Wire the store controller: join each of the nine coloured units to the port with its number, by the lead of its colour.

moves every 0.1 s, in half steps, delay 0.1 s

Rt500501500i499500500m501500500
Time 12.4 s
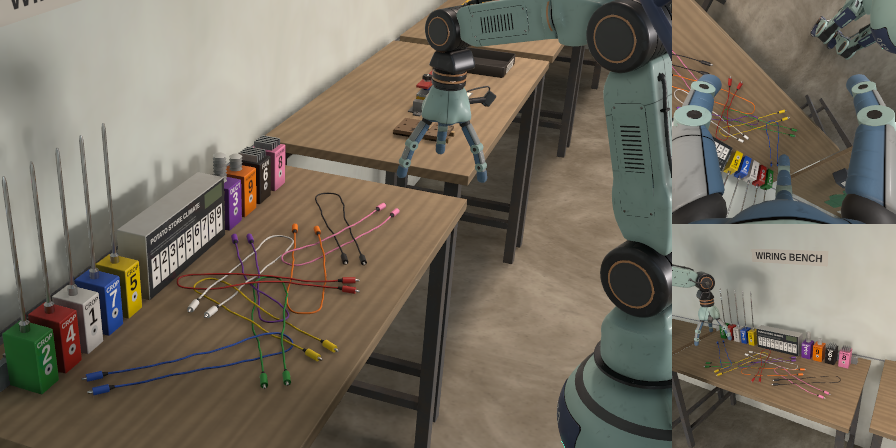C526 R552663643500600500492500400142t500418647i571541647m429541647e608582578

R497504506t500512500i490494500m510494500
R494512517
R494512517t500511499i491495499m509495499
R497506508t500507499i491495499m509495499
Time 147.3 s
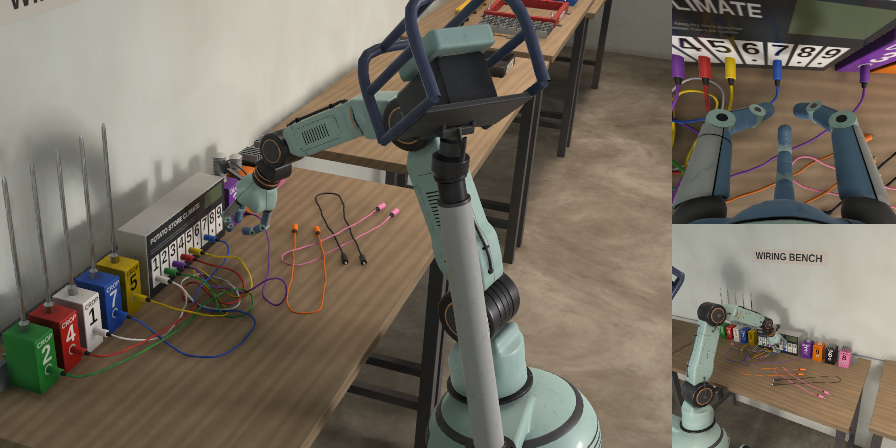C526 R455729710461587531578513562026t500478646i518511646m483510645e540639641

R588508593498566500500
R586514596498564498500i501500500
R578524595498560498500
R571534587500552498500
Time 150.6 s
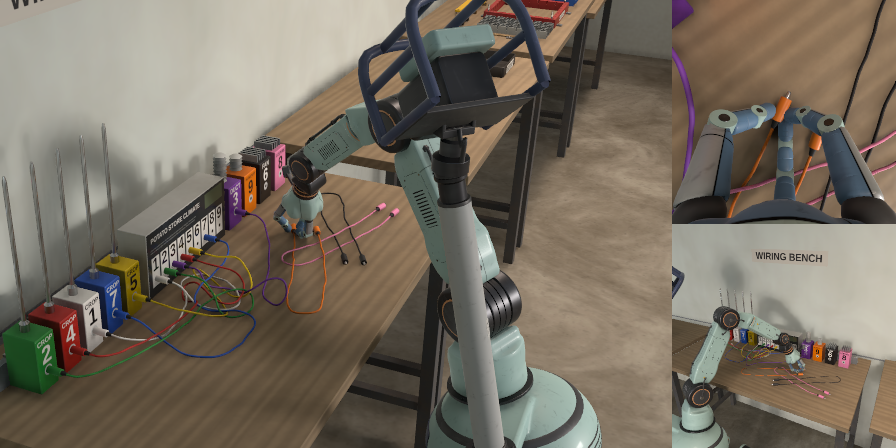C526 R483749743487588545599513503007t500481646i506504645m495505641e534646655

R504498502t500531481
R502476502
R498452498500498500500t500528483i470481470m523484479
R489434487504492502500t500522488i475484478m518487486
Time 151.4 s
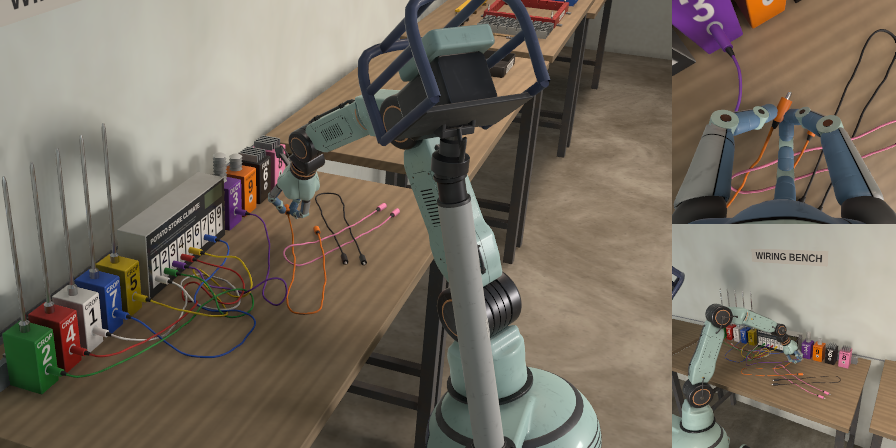C526 R478733737479587544597512521005t500483645i505505645m496506641e539641648

R425506455499416492500t500525485i472482473m521484481
R426524469502422496500t500528483i469480469m524483477
R432534481502428498500t500529481i468480466m525482475
R447536493500450500500
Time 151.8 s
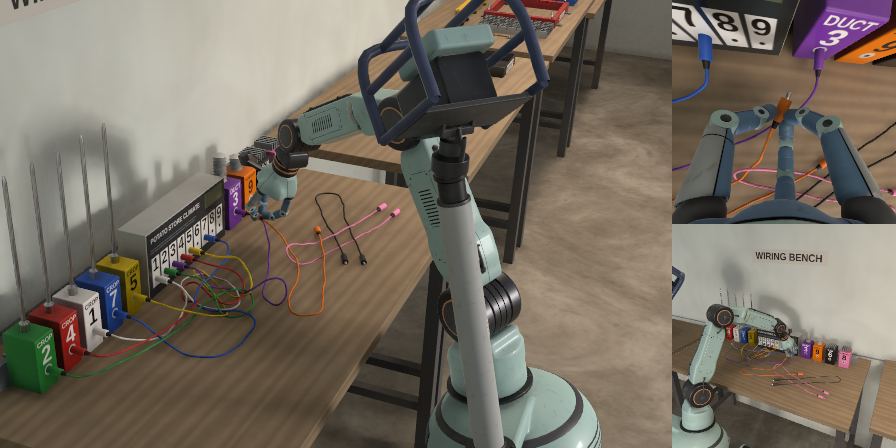C526 R461733728464589527568506573005t500483645i505505645m496506641e537643650

R466530501500472502500
R484518502t500526484i470480470m523483478
Rt500521489i476484478m518486485
Rt500520489i477484479m517487486
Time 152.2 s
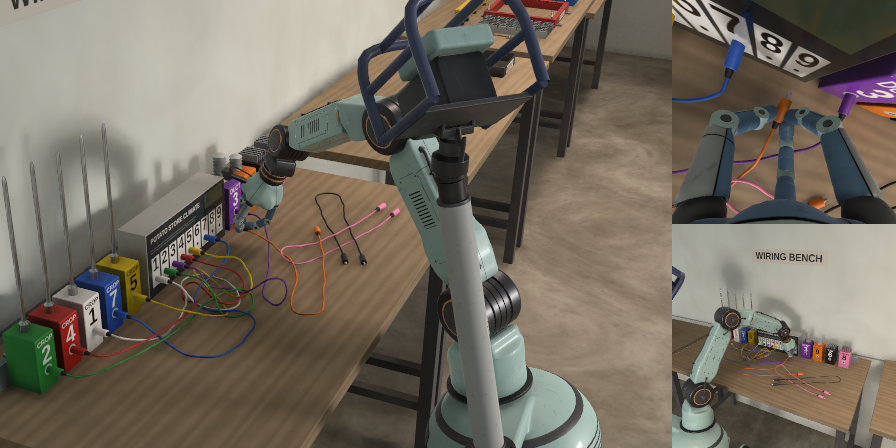C526 R453739727458589518547505588005t500483645i505505645m496506641e532647655

hold
R496502502500498500500
R483504510499492492500
R469504515501488486500
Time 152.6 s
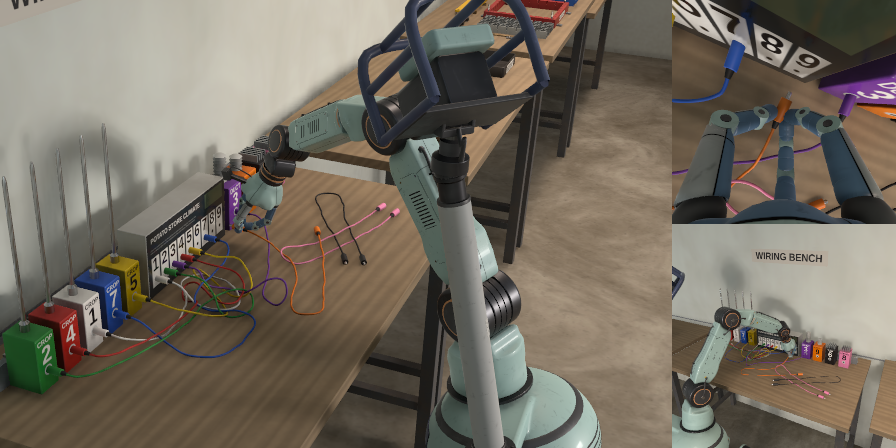C526 R453739727458589517547505588005t500483645i505505645m496506642e531648656

R473504513501490488500
R485502508
R488500505
R488500505
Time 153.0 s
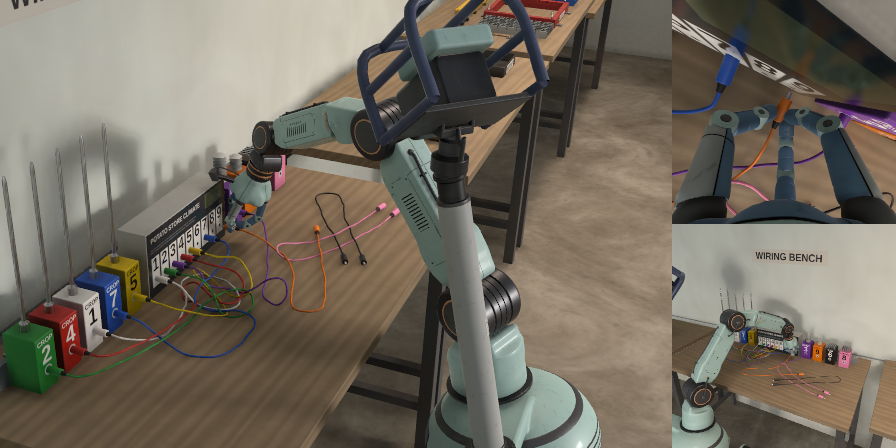C526 R448740729464592515541502591005t500483645i505505645m496506642e526653660

R486500505
R486500505t500522488i475483477m518486484
R484502506t500525485i472482473m522484480
R483502508t500527483i470480469m525483477
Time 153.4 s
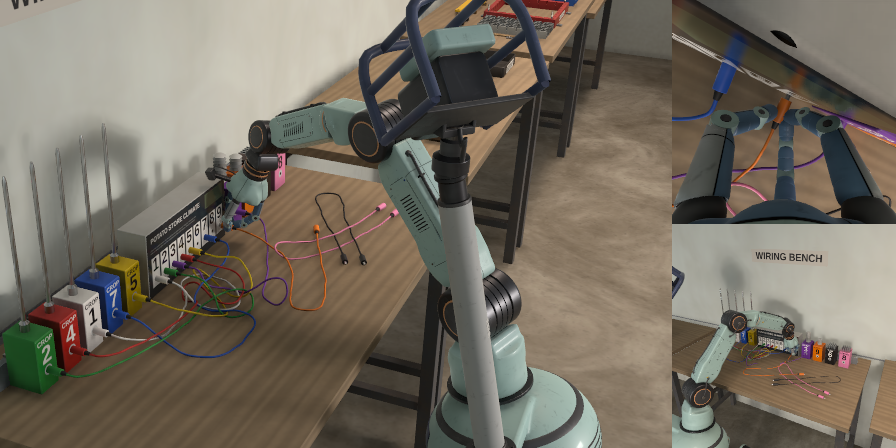C526 R446740730464592515541502591005t500483645i505505645m495506642e525654661

R481502508t500529482i469479467m526482475
R477502510
hold
hold
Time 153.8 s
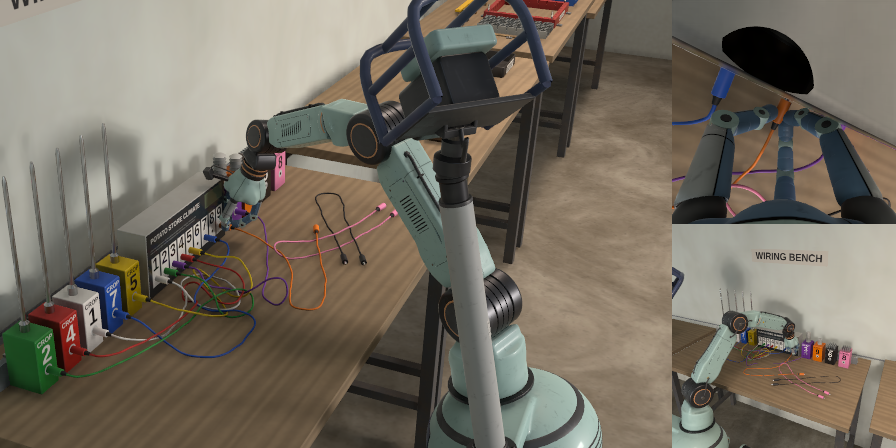C526 R445740730463592514541502591005t500483645i503505645m494506642e524655662

hold
hold
R481500508
R481498508
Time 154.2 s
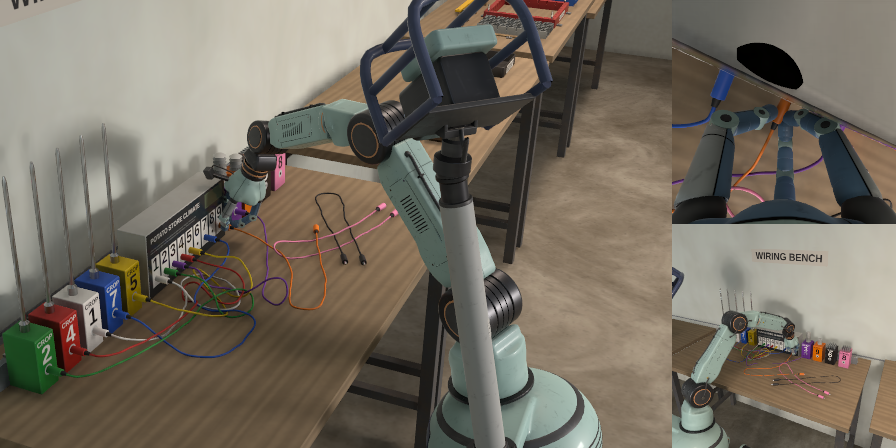C526 R444740730462591515542502591005t500483645i503505645m494506642e525655661

R479502510
R479508510
R479506510
R479504510
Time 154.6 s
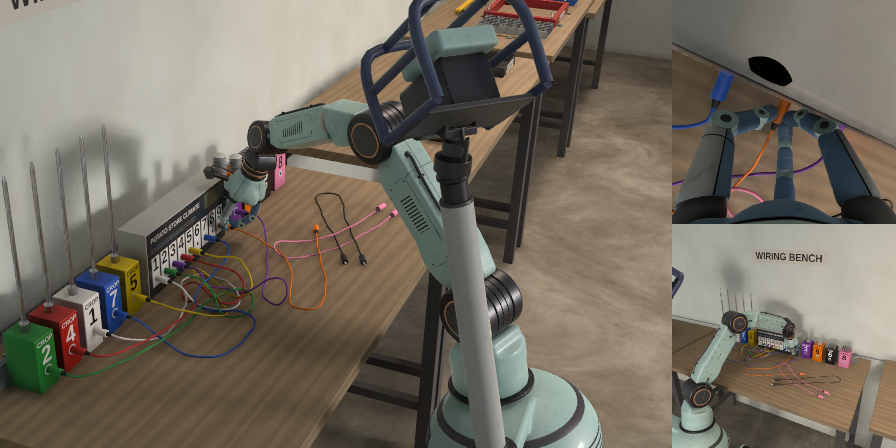C526 R444740730462591515542503591005t500483645i502505645m493506642e524655662

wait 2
R490502505t500515492i483488485m516490489
R500502500t500500501i499500500m501500500
R504502500t500498500i501501500m498501500
R504498500t500499500m499500500
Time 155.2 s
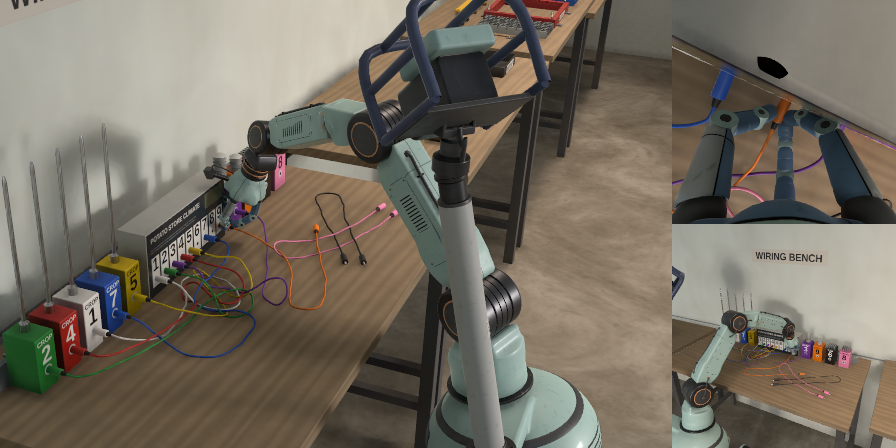C526 R444740730462591515542502591006t500483645i504506646m494506642e525654661

R508486497t500498499i501500499m498500500
R517470494500504498500t500501499i499499499m500499500
R546460493500520500500t500496501i511505500m494503502
R572456499500540502500t500498501i513506500m492504502
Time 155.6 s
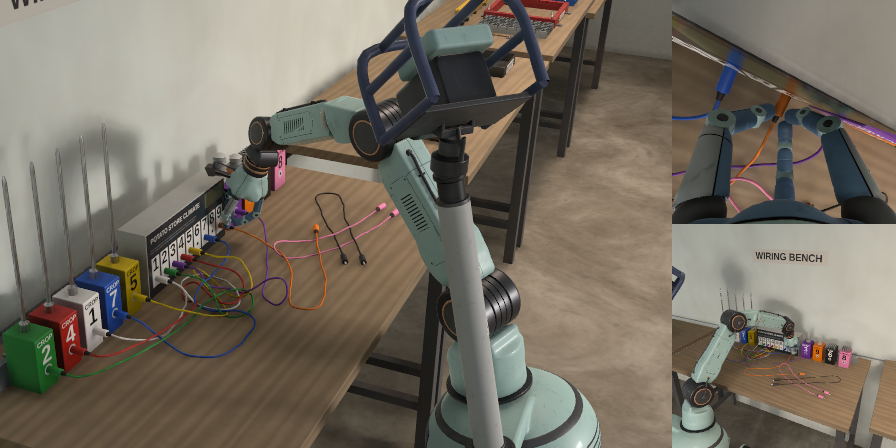C526 R447737730463592515542502591010t500480645i506506646m491507643e527652659

R598466510500564504500i513505501m491504503
R615480522501584506500t500499501
R620494530501592510500m496502502
R616508536503592512500
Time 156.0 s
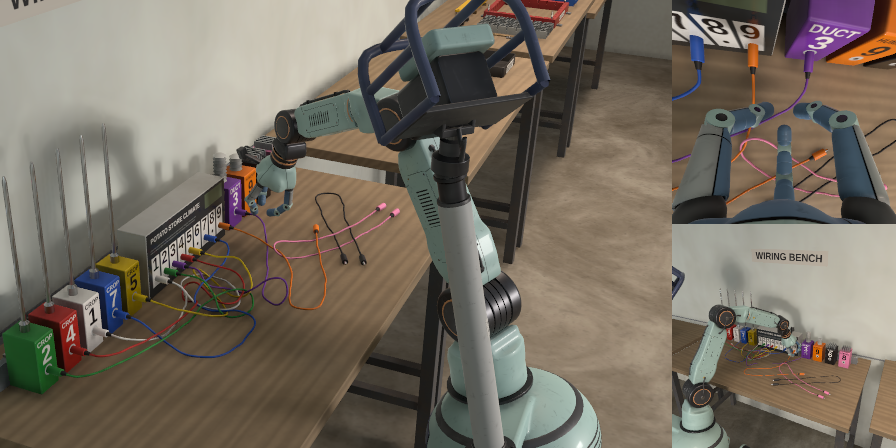C526 R467729732471590531578504562026t500478646i518511646m483510645e538642650

R613526539503584514500m498501501
R598538536503572512500
R569542527498546504500
R534540515496520498500
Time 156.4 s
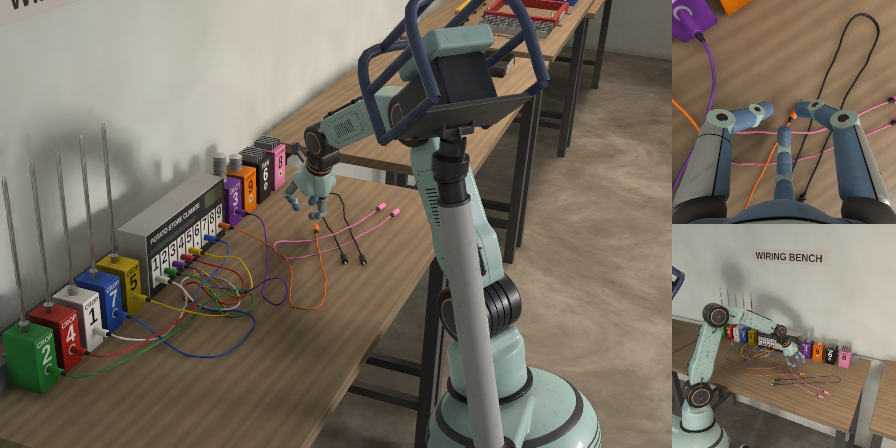C526 R493735741487588546599514501029t500477647i519512646m481512647e542640647

R513526507
R504508502
hold
hold
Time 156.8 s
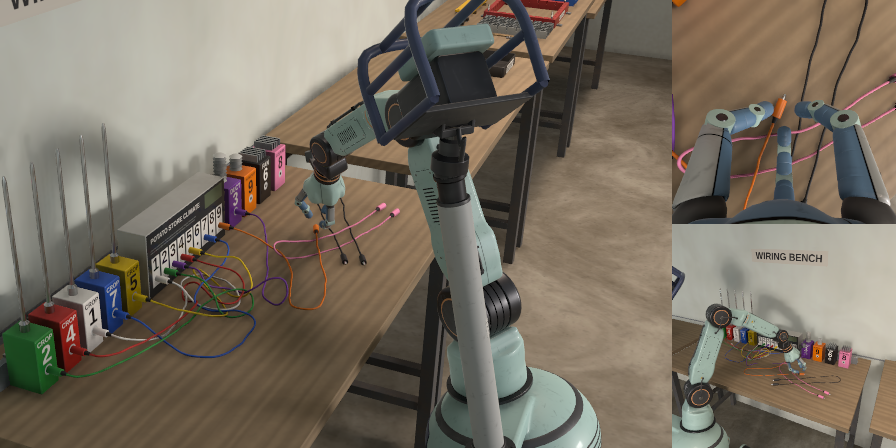C526 R496739743490588546599513496029t500477647i519512646m480512647e542641649

R500512500500492498500
R502524500500484498500
R502528500500488500500
R500526500
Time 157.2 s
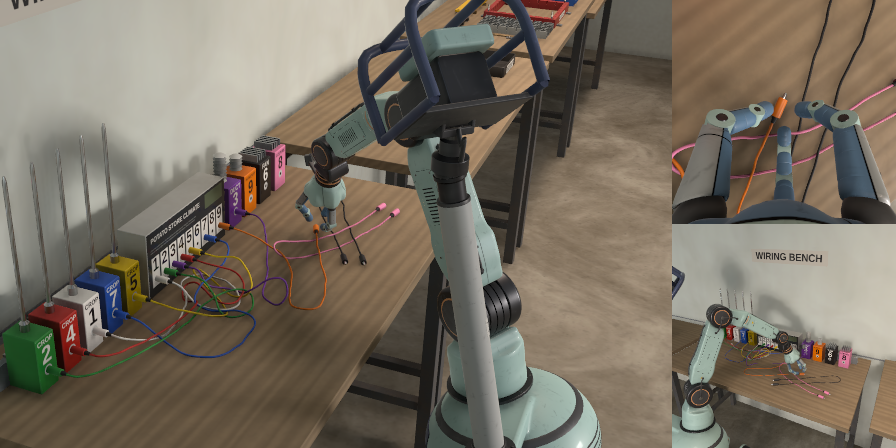C526 R497742742488589545599512502029t500477647i519512646m480512647e541641649

R500520500
R500516500t500505500i496497500m504497500
R500516500
R500516500t500505500m503498500
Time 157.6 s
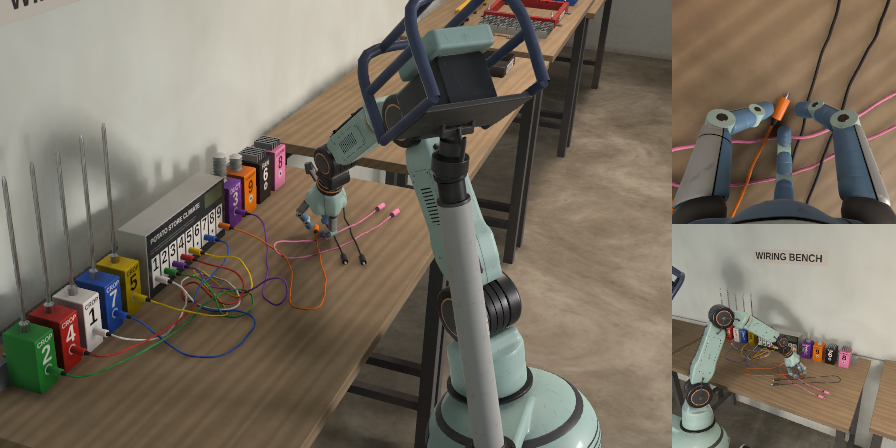C526 R497746742487589545599512504025t500480647i518511647m484510646e540642651

R498516502t500505500i496497500m502498501
R498516502t500499500i496498500m501499502
R500518502t500499500i496498500
R500520502i496498500m499499502
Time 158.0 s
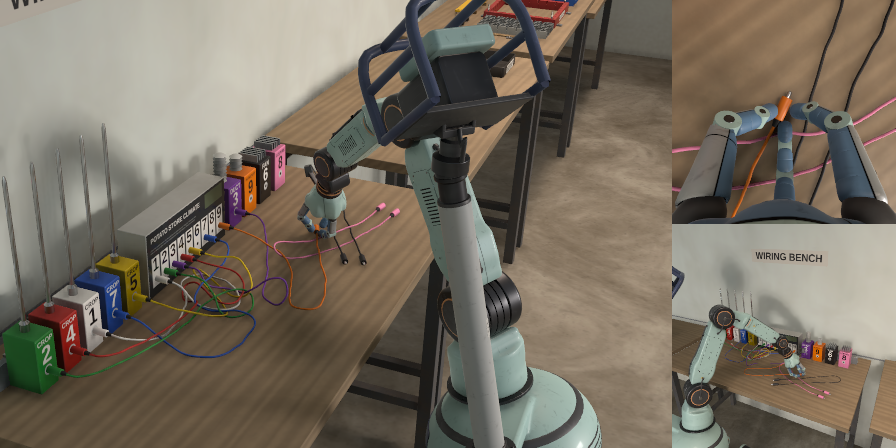C526 R497747742487588545599512504014t500483647i514508647m491507644e540642652

R500520504i496498500m493502503
R500520504i496497500
Ri495497500
Rt500502499i497498498m495501503
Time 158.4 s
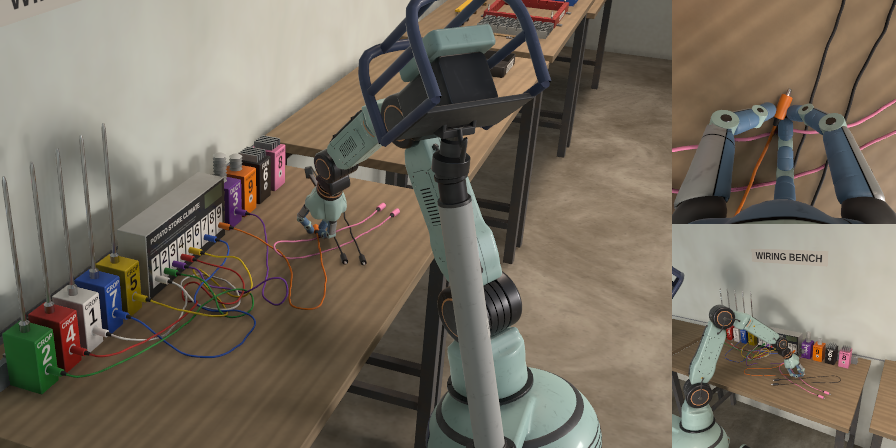C526 R497748742487588545599513504010t500481647i510506647m495505642e540642652

Rt500506498i494496496m499498502
Rt500510496i490494493m503496499
Rt500513494i485491490m507494496
R500518504t500523488i475485480m517488486
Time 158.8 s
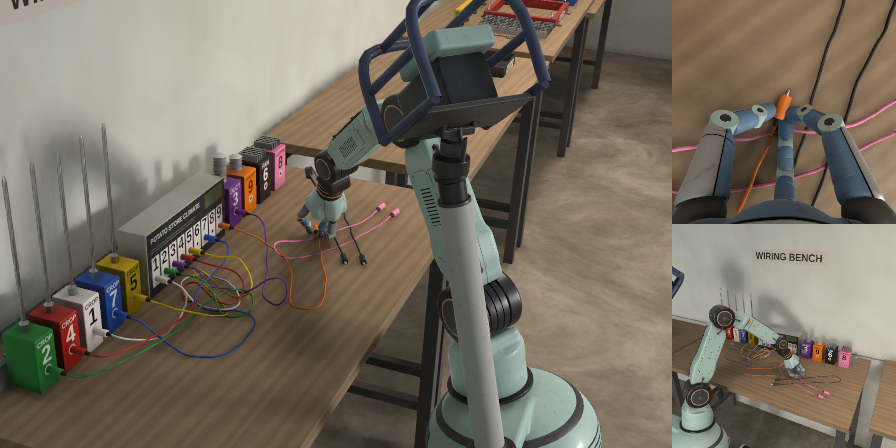C526 R497748742486588545599513504008t500481646i509505646m496505642e540642652

Rt500532480i465480466m527482474
R502510504t500532480i466480465m527482473
R502500504
R502478504
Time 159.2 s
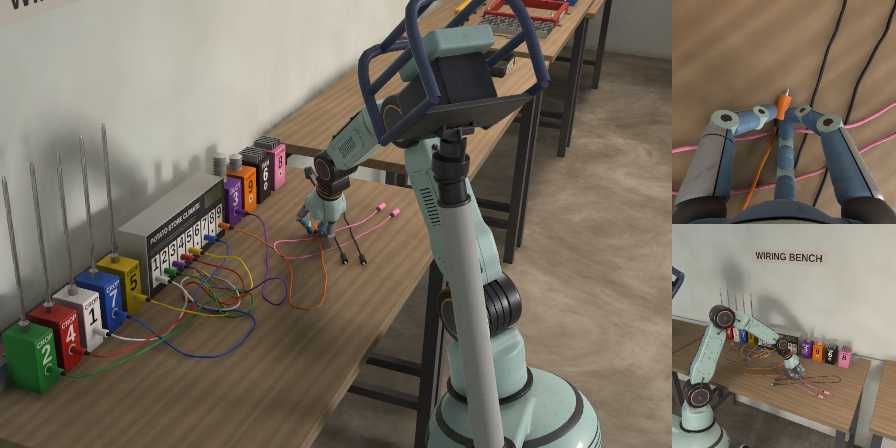C526 R496749742487588545599513504005t500483645i507504645m497505642e540642652

R500452504
R491434509506494501500t500525485i471482473m522483480
R476428523508482501500t500522488i475484479m518486485
R456444543503460494500
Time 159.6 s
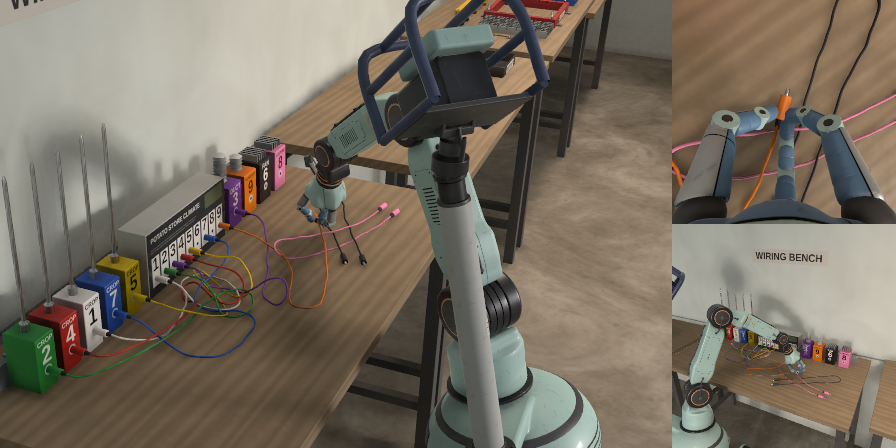C526 R496740744486588546599513506005t500484645i507505645m497506642e542641649

R440466558499438486500
R432490563498422484500t500523487i473483476m520485483
R432508557499416490500
R435524551500416496500t500526484i470481472m523483479
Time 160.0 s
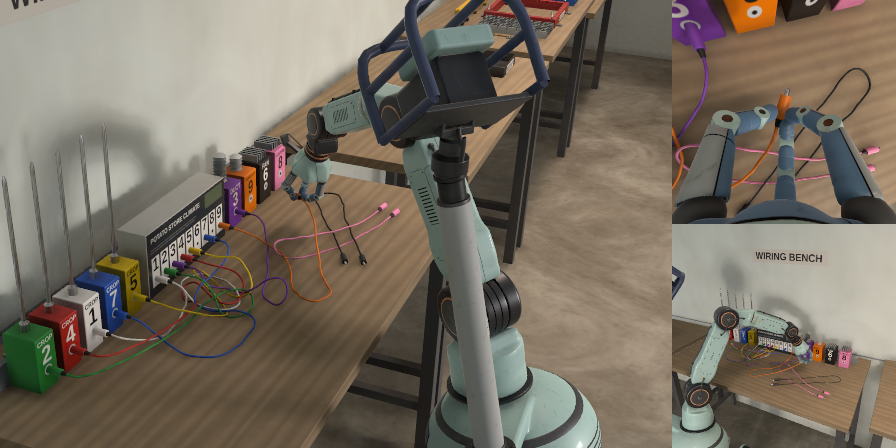C526 R483731754475589538588505547005t500483645i507505646m497506642e538646658

R442534544500424502500t500529481i467480467m526481474
R455534533500444504500t500530480i466479465m527481472
R470528519502466504500
R485516508502486504500t500528483i468480469m525482476
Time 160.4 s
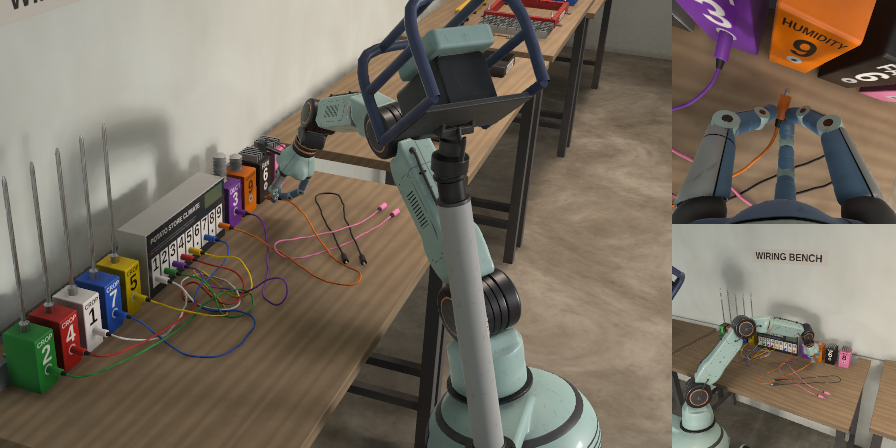C526 R470737763460590519552504586005t500484645i507505646m497506642e533659675

Rt500522487i473483476m519485483
Rt500521488i474484478m518485484
hold
R498500500498500502500
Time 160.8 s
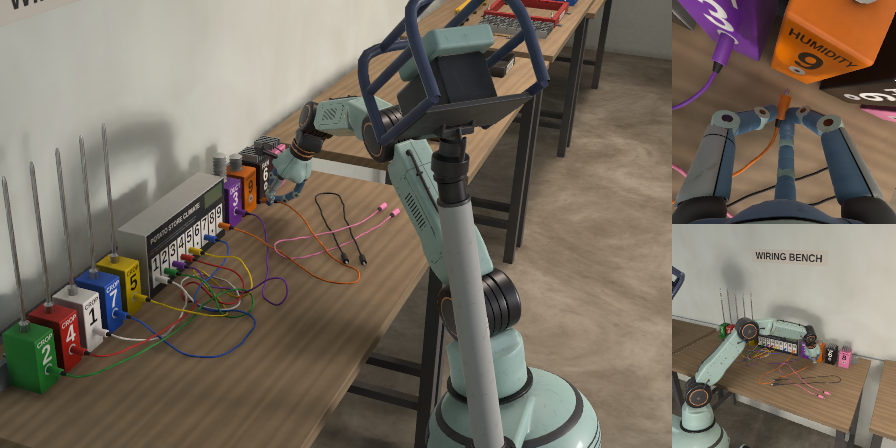C526 R468739764458589518546504589005t500484645i507505646m497506642e532661678

R488504505497510508500
R479508510495518513500
R479508508497512510500
R484502506498504504500
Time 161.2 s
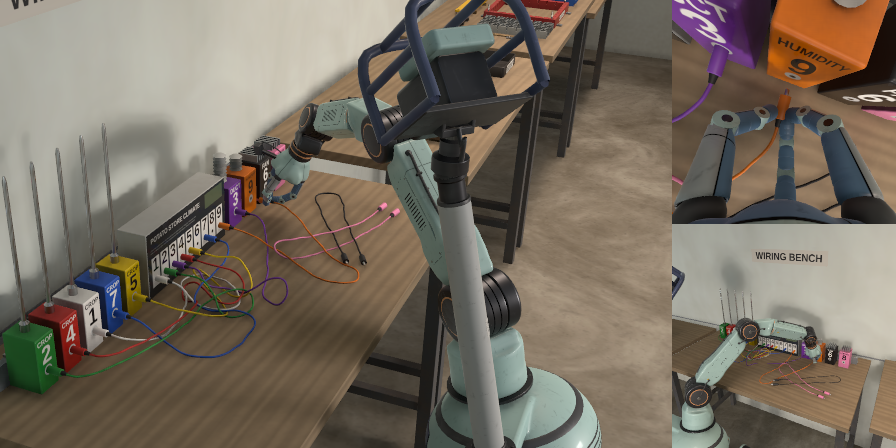C526 R466740765454587519552509585005t500484645i507505646m497506642e532662678

R488500503
R488502503
R486500505
R486500505
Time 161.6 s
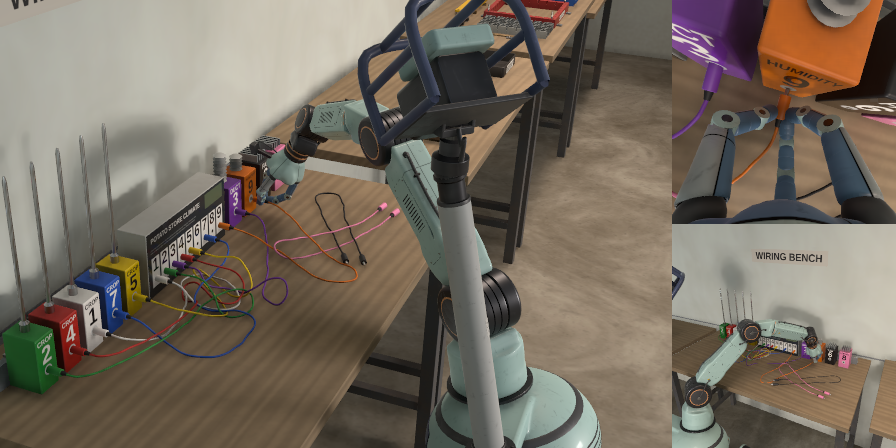C526 R463741766453586519553511584005t500484645i507505646m497506642e530664680

R484502506t500524486i471482473m522484480
R483502506t500527483i469480469m525482476
R481502506t500530481i466479465m527480472
R481502506
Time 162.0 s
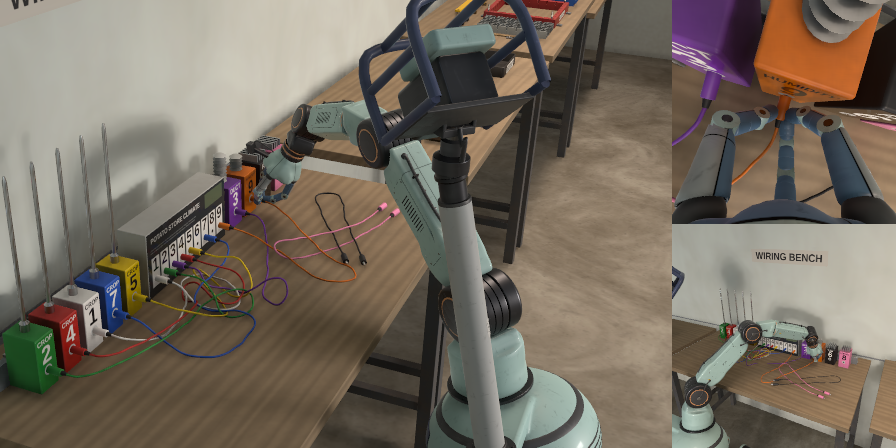C526 R461741767453586519553511584005t500484645i506505645m496506642e529665681

R481504506
hold
hold
R492504503t500516492i481488485m516489488
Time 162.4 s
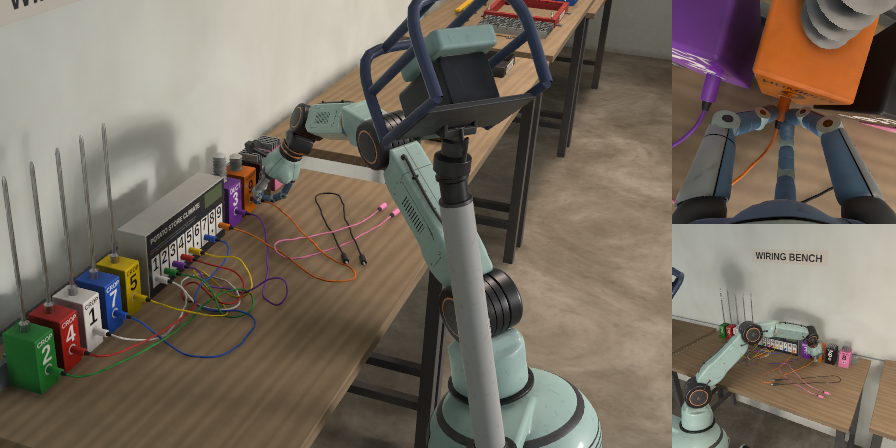C526 R460740767453587518553510584005t500484645i506506645m496507642e529666681

R502502500t500499500i500499500m501500500
R504502500t500498500i501501500m498501500
R504498500t500499500i499500499m499500500
R508486497t500498500i500500499m498500500
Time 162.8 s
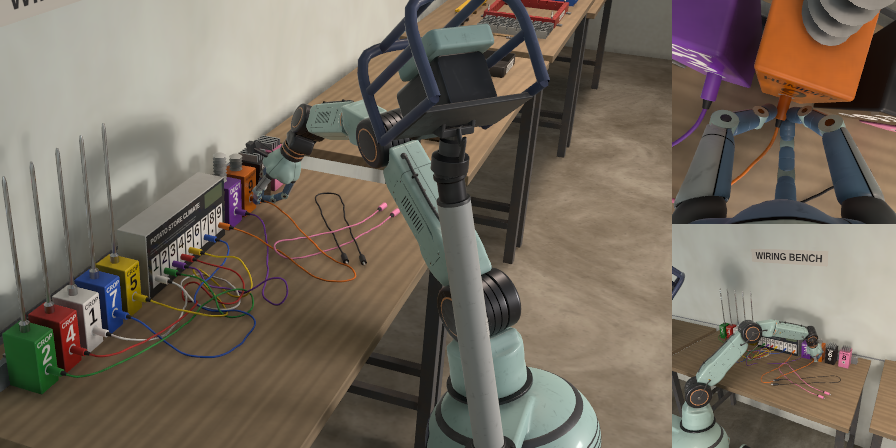C526 R461740767453586519553511584010t500482645i508507646m495508642e530665680

R519472494500502498500t500500499m499500500
R543462492498514496500t500495500i510505500m491503502
R566460493495530494500t500497501i511505501m489504503
R588468499493550493500i510504501m489503503
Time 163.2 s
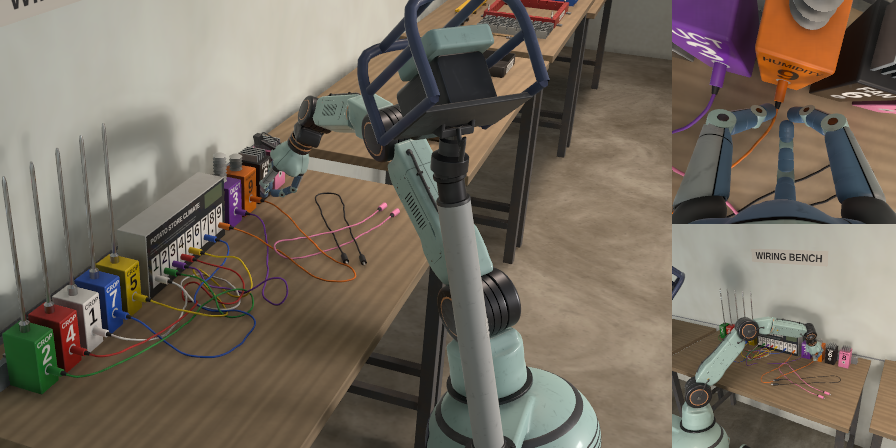C526 R468734766456587521560511580016t500479645i512509646m490509643e532660677

R605478505491566493500t500499501m493502502
R612486511491574493500m496501501
R614492514493578493500i501500500
R614498516498580496500t500499500m498500501
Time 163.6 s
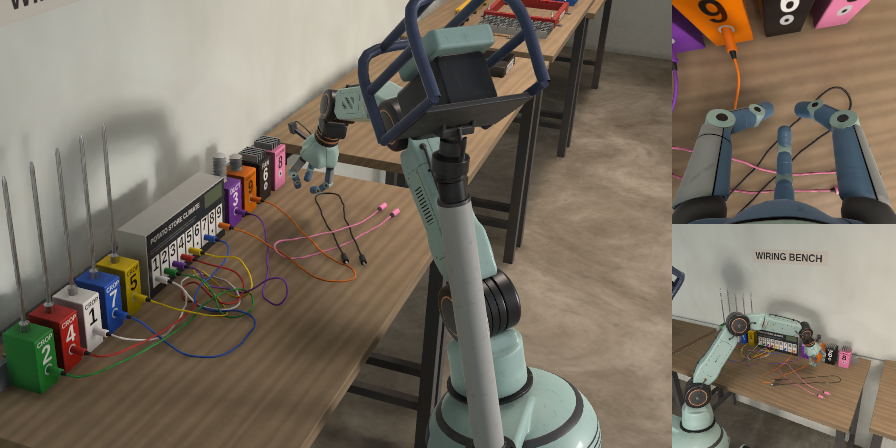C526 R491729768474591534591511541028t500478646i519512647m482511646e538651669

R612504519502580498500
R613510521504578500500
R611518521506574499500
R607524519508568499500
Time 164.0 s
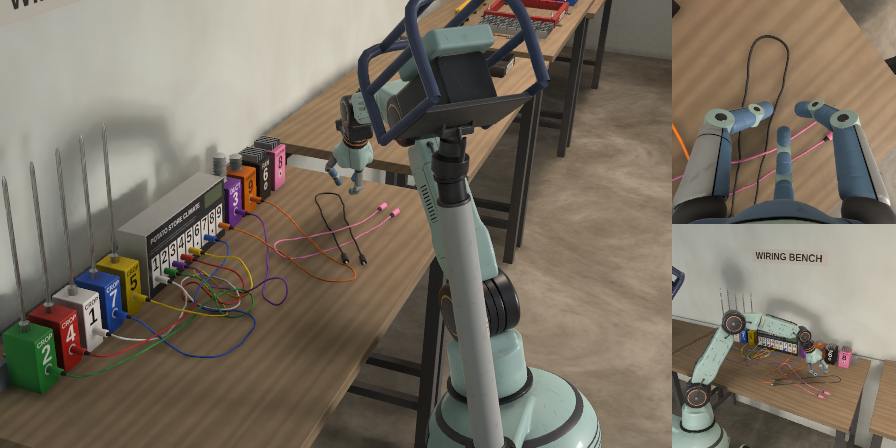C526 R517731772497590543598511483030t500477646i520512647m480511647e542647666

R596532518508560501500
R568536515504540500500
R537534508500520498500
R515520505500508498500
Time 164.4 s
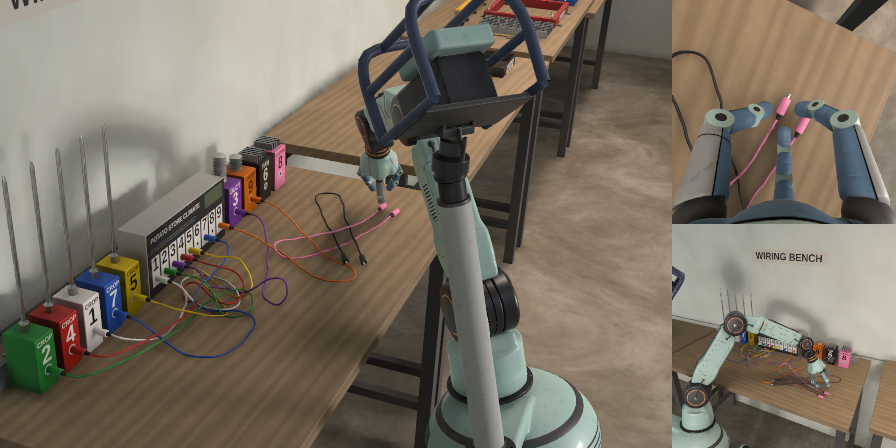C526 R535737776513589544585513449030t500477646i520512647m480511647e544648668

hold
hold
R498512498500496498500
R500526498500494500500
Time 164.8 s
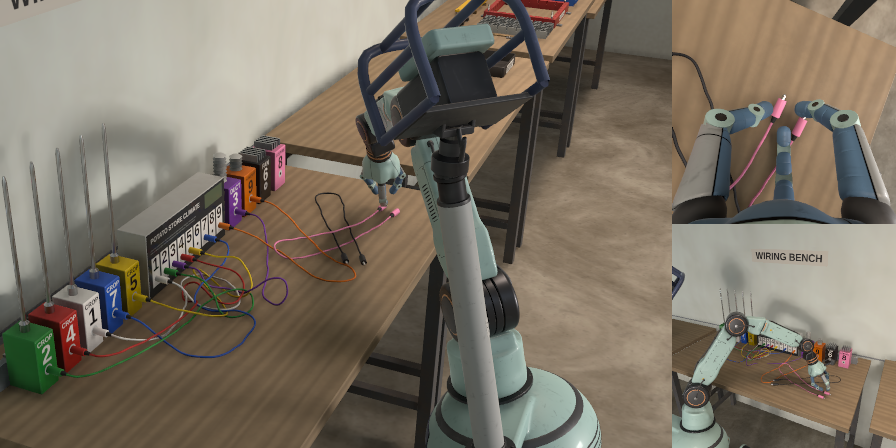C526 R536739776514588544585512448030t500477646i520512647m480511647e544649670

R500528500500496500500
R500524500500498500500
R500520500
R500516500t500504500i496497500m505498500
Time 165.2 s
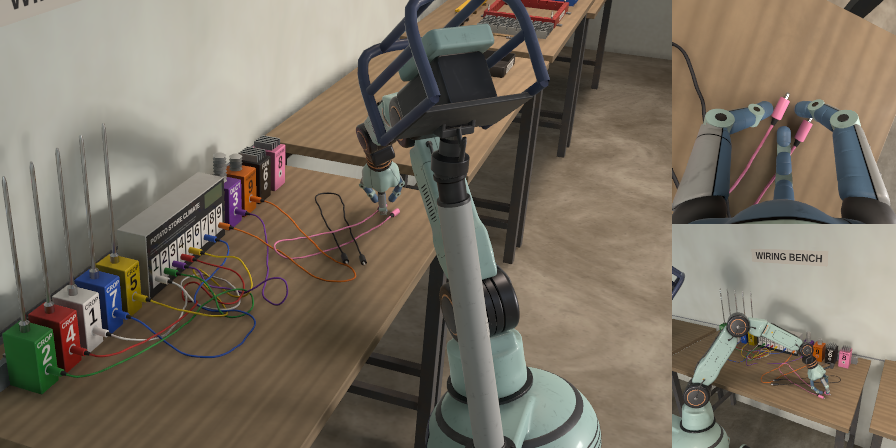C526 R536745776513588545586512450030t500477646i520512647m480511647e544650671

R500516500
R500516500t500504500i496497500m503498500
R500516500t500504500i495497500m502498501
R502516502t500504500i495498500m500499502
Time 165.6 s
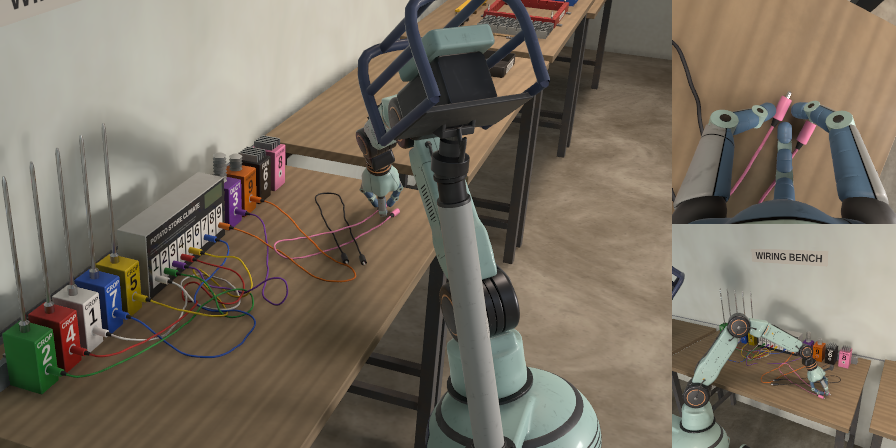C526 R536747775513588545586512451018t500481646i516509647m489508644e544651672

R502516502t500502501i495498500m499499503
R502516502t500499500i495497500m493502503
R502518504i495497499m492503503
R502520504i495497500
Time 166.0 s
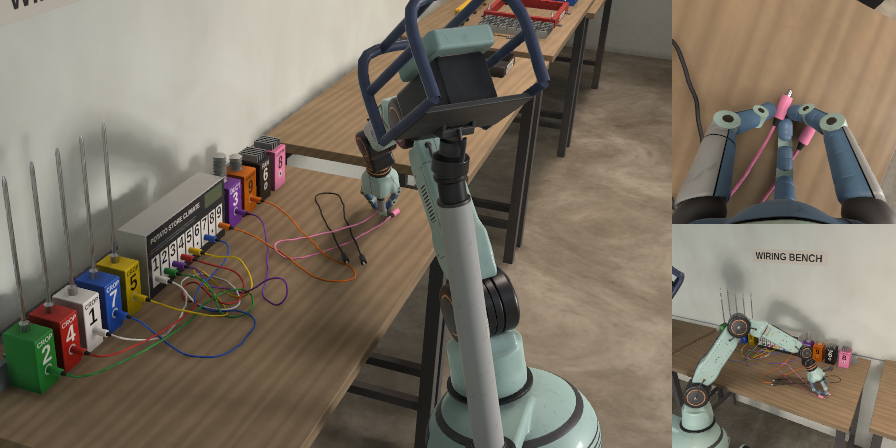C526 R536748775513588545586513451010t500481647i510506647m494505642e543651672

Rt500503499i498499499m495502504
Rt500507498i494496496m499499502
Rt500510496i490494493m502497500
Rt500511496i489493493m503496499
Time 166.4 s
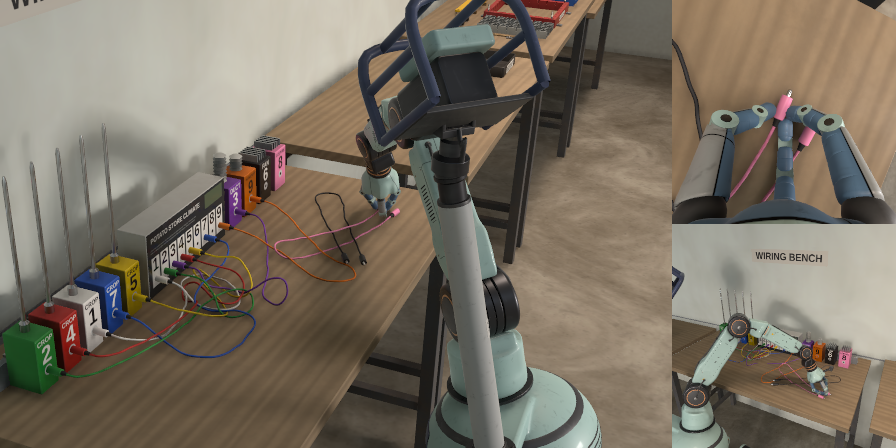C526 R536749775513588546586513451009t500481647i509506647m495505642e543651672

Rt500513495i486491491m506494497
Rt500523488i476485480m517488487
Rt500532479i466479466m527482474
R504510502t500533479i466480466
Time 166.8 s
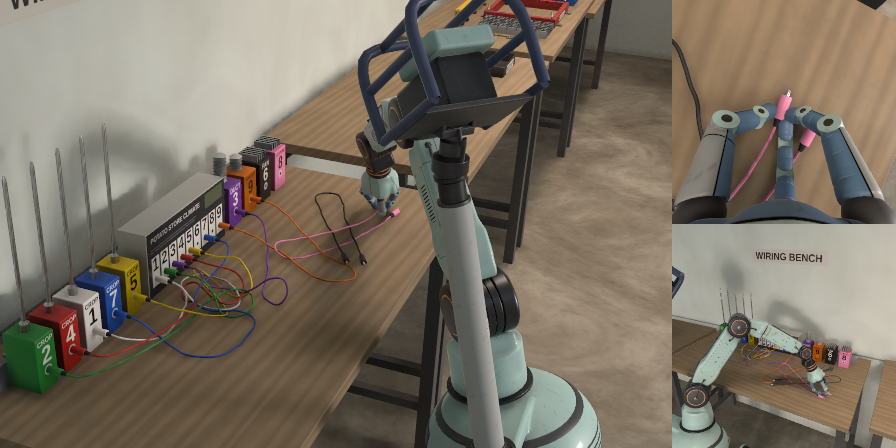C526 R536749776512588546586514451006t500482646i506505645m495505642e543651672

R504500502m527482473
R504478500
R500454496
R480444482500492500500t500525485i472481473m522484480
